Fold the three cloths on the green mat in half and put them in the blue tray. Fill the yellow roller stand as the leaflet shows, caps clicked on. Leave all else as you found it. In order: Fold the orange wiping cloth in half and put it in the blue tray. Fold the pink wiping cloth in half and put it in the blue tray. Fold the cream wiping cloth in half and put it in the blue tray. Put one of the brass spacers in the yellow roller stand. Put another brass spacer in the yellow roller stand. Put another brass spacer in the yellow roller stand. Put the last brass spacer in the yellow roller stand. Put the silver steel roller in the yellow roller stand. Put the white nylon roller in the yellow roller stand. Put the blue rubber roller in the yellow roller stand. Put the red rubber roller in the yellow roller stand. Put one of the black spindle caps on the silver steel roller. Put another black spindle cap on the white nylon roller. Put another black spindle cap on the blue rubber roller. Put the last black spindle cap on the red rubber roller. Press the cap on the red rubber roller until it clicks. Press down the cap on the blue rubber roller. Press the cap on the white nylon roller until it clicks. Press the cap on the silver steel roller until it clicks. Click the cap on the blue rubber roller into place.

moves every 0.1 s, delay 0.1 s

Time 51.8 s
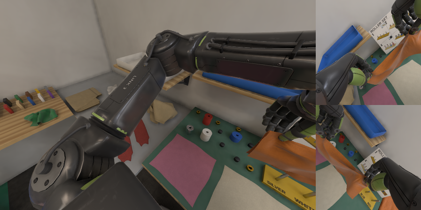C540 R618558262501600501535499594000t517545622i520560626m503556625r488552622l472554609e620550176 L578559289501600501426501433000t516454622i522444625m504445624r487449622l472448609e506521328 E543540

B500513505
hold
hold
hold
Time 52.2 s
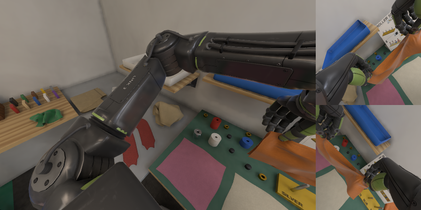C540 R618558263501600501535498594000t517545622i520560626m503556625r488552622l472554609e621550175 L578559289501600501426502433000t516454622i522444625m504445624r487449622l472448609e507521327 E543540

hold
hold
hold
hold
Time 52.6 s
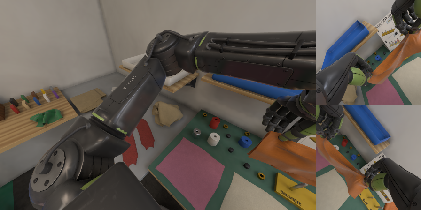C540 R618558263501600501535498594000t517545622i520560626m503556625r488552622l472554609e620550175 L578559289501600501426501433000t516454622i522444625m504445624r487449622l472448609e507521327 E543540

hold
hold
hold
E496500
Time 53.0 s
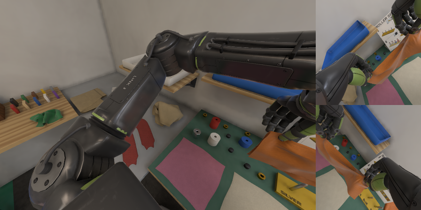C540 R618558263501600501535498594000t517545622i520560626m503556625r488552622l472554609e620550175 L578559289501600501426501433000t516454622i522444625m504445624r487449622l472448609e507521327 E543540

E477496
E446489
E413483
E388478
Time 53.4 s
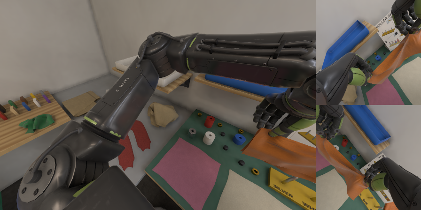C538 R612559278501600502522498597000t517545622i520560626m503556625r488552622l472554609e626551192 L569559299501600501435501424000t516454622i522444625m504445624r487449622l472448609e493522327 E535539

E380476
E390478
E416483
hold
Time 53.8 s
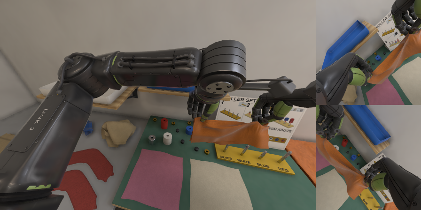C533 R575561324500600502473498596000t517545622i520560626m503556625r488552622l472554609e628553255 L527562322500600501479501402000t516454622i522444625m504445624r487449622l472448609e447524311 E507533

hold
hold
hold
hold
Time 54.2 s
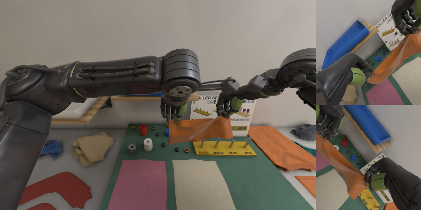C531 R563561332500600502462498593000t517545622i520560626m503556625r488552622l472554609e624554270 L516562325500600501491501400000t516454622i522444625m504445624r487449622l472448609e438525304 E500532

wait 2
R493494500501502500500 L493494500501501500500
R487487501501503500500 L486487502501503500500
R481482502501504500500 L479482505501505500500
R478479503502505500500 L476480507502505500500
